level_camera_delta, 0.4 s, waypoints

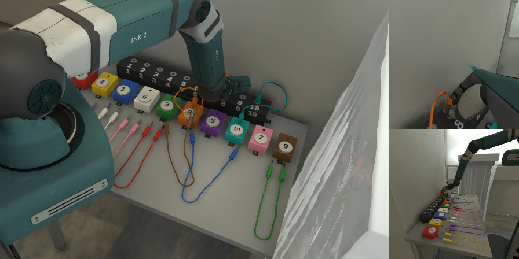R 194 831 941, -12 71 70, 99 0 17, 6, tips 16 32 125, 16 60 126, 6 44 64. Base. Camera 1653, 7 75 66, 100 -9 0

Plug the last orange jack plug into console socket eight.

R500482502501500500502t500498500i500503500m500499504 B500500500
